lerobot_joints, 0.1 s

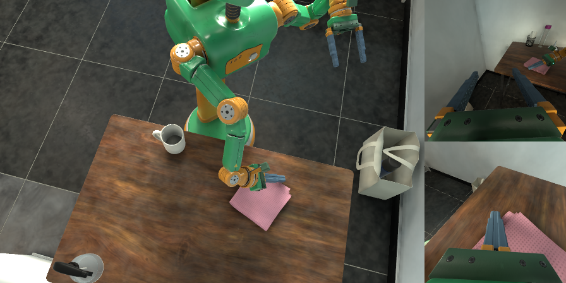R joints 90 -15 135 64 118 80 -131, 493 -56 772, 32 75 -58, 92 -39 -1, 0. L joints -11 41 77 144 -81 90 2, 317 272 1006, 88 -32 -34, -33 -94 5, 80. Torso joints 684. Camera 625 -399 1883, -31 18 -93, 51 86 -1
{"right_j1.pos": 90.2, "right_j2.pos": -15.1, "right_j3.pos": 135.4, "right_j4.pos": 64.4, "right_j5.pos": 118.4, "right_j6.pos": 79.6, "right_j7.pos": -131.5, "right_grip.pos": 0, "left_j1.pos": -11.3, "left_j2.pos": 41.0, "left_j3.pos": 77.0, "left_j4.pos": 143.9, "left_j5.pos": -80.8, "left_j6.pos": 90.1, "left_j7.pos": 1.7, "left_grip.pos": 100, "t1.pos": 683.8}

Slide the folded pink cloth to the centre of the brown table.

{"right_j1.pos": 91.4, "right_j2.pos": -15.6, "right_j3.pos": 136.4, "right_j4.pos": 68.2, "right_j5.pos": 123.1, "right_j6.pos": 74.3, "right_j7.pos": -129.8, "right_grip.pos": 0, "left_j1.pos": -11.3, "left_j2.pos": 41.2, "left_j3.pos": 76.7, "left_j4.pos": 143.9, "left_j5.pos": -81.1, "left_j6.pos": 89.9, "left_j7.pos": 1.9, "left_grip.pos": 100, "t1.pos": 683.7}
